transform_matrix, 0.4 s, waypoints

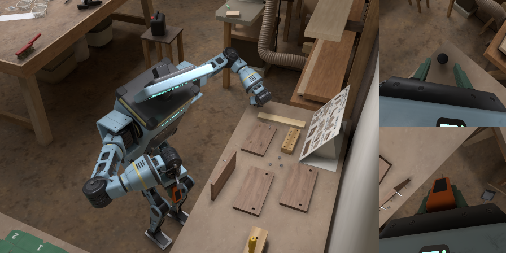R 403 -271 1017, 0 0 -100, -26 -96 0, 42. L 237 654 830, -50 50 -71, 70 71 1, 56. Base. Camera 1139 -950 2312, -50 54 -68, 77 64 -5
right matrix: 0.965 -0.264 0.000 0.403 -0.264 -0.965 -0.003 -0.271 0.001 0.003 -1.000 1.017; gripper: 0.042
left matrix: -0.510 0.700 -0.500 0.237 0.495 0.714 0.496 0.654 0.704 0.005 -0.710 0.830; gripper: 0.056
base: 0.000 0.000 0.000

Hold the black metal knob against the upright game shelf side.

right matrix: 0.965 -0.264 0.000 0.403 -0.264 -0.965 -0.004 -0.270 0.001 0.004 -1.000 1.018; gripper: 0.032
left matrix: -0.510 0.703 -0.496 0.212 0.499 0.711 0.496 0.679 0.701 0.005 -0.713 0.794
